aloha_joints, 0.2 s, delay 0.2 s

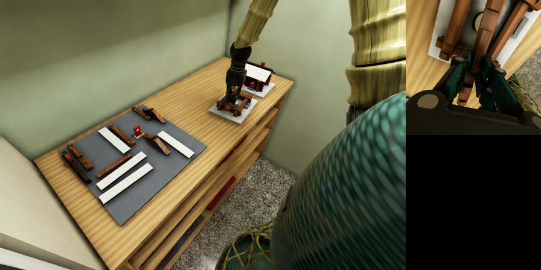R joints 151 16 -25 126 -1 -21 56, 525 -480 105, 1 0 -100, -99 -10 -1, 19. Torso joints 655. Base. Camera 285 261 639, 33 -61 -73, -87 -50 3
[2.636, 0.279, -0.442, 2.195, -0.021, -0.371, 0.970, 0.17, 0.655, 0.000, 0.000, 0.000]

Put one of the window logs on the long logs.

[2.648, 0.337, -0.557, 2.197, -0.007, -0.351, 0.966, 0.10, 0.655, 0.000, 0.000, 0.000]
